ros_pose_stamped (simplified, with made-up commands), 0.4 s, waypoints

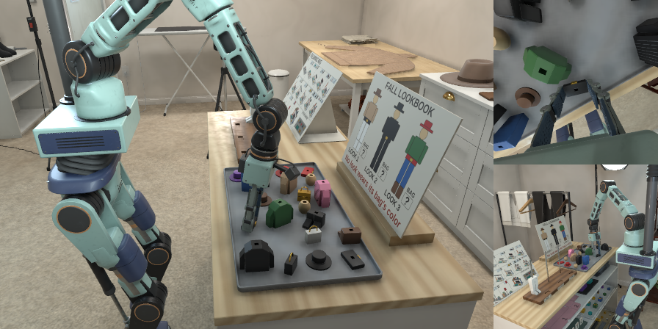R 412 -241 30, -16 6 -99, -37 -93 0, 52. Base. Camera 319 -1039 586, 9 89 -45, 99 -11 -2
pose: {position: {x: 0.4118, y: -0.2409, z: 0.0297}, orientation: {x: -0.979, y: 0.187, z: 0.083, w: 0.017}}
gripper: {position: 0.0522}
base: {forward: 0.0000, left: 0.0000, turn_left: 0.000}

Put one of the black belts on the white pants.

pose: {position: {x: 0.4114, y: -0.2396, z: 0.0477}, orientation: {x: -0.979, y: 0.187, z: 0.083, w: 0.016}}
gripper: {position: 0.0441}
